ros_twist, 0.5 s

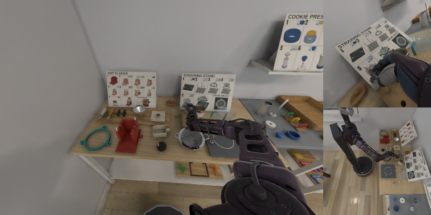R 596 -437 923, 96 6 -26, 6 -100 -1, 9, tips 13 26 105, 20 47 106, 6 48 105, -9 33 55, -18 33 51. Base. Head -23 42. Camera 128 -36 1439, 68 -29 -67, -39 -92 0

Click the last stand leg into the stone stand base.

twist: {linear: {x: 0.000, y: 0.000, z: 0.000}, angular: {x: 0.00, y: 0.00, z: 0.00}}
gripper: {position: 0.000}
thumb: {thumb_x: 0.002, thumb_y: 0.021, thumb_z: -0.008}
index: {index_x: -0.004, index_y: -0.011, index_z: -0.006}
middle: {middle_x: -0.001, middle_y: -0.011, middle_z: -0.004}
ring: {ring_x: 0.000, ring_y: 0.000, ring_z: -0.009}
little: {little_x: 0.002, little_y: 0.000, little_z: -0.006}
cmd_vel: {linear: {x: 0.000, y: 0.000}, angular: {z: 0.000}}
head: {pan: 0.00, tilt: 0.00}
